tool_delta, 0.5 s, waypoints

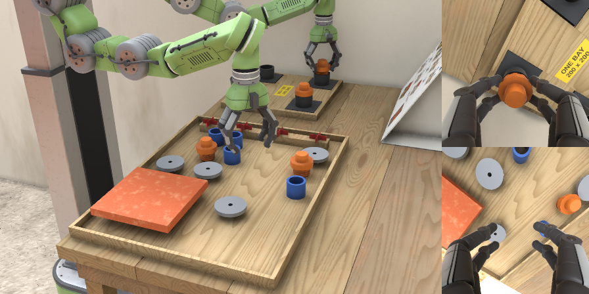R 36 562 1111, 1 100 0, 94 -1 33, 61, tips 19 -38 147, 18 38 147, -18 38 147, -18 -38 147. L 322 628 1801, 0 100 0, -100 0 -6, 45, tips 19 30 146, 18 -30 147, -18 -31 146, -18 30 146. Base. Camera 1515, -2 46 89, 100 5 0

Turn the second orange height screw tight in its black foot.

R500500500500500500501i500501500m500500500r500500500 L500500502500500575482t500490497i500516495m500515496r500485496 B500500500
